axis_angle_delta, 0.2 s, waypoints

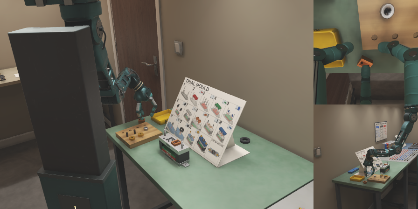R 529 -34 75, 1 -3 -100, -23 97 -3, 50, tips 0 -33 152, 29 16 152, -29 17 153. Base. Camera -829 -498 746, 88 26 -39, 25 -97 -7

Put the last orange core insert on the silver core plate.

position: 3.3 2.8 -1.3; rotation: 0.94 0.19 -0.27 1.4; gripper: 5.0; thumb: 0.0 -0.1 0.0; index: 0.1 0.1 0.0; middle: 0.0 0.0 0.0
base: 0.1 0.0 0.0
